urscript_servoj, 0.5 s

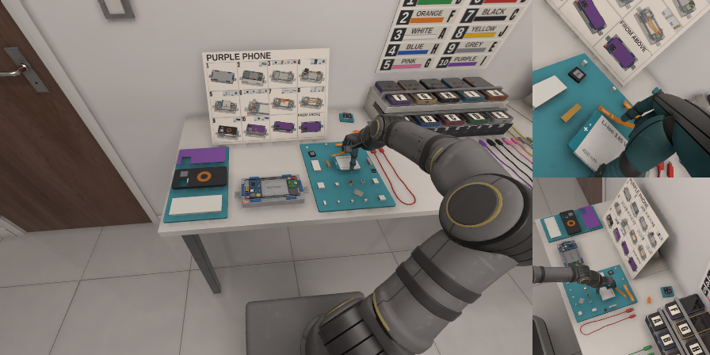R joints -111 -32 -123 97 -24 31 -7, 545 -157 39, 0 0 -100, 100 0 0, 51, tips 13 -4 105, 13 82 105, 5 36 62. Torso joints 385. Base. Head -5 48. Camera 18 151 556, 67 -6 -74, -9 -100 0
servoj([-1.9442, -0.5587, -2.1427, 1.6854, -0.4244, 0.5344, -0.1275])
rq_move(94)
set_thumb([0.013, -0.004, 0.105])
set_index([0.013, 0.082, 0.105])
set_middle([0.005, 0.036, 0.062])
set_torso([0.385])
set_base([0.000, 0.000, 0.0000])
set_head([-0.0863, 0.8380])

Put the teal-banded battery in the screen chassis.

servoj([-1.9565, -0.5837, -2.1644, 1.7076, -0.4488, 0.4937, -0.1250])
rq_move(99)
set_thumb([0.013, -0.003, 0.105])
set_base([0.000, 0.000, -0.0002])
set_head([-0.0884, 0.8375])
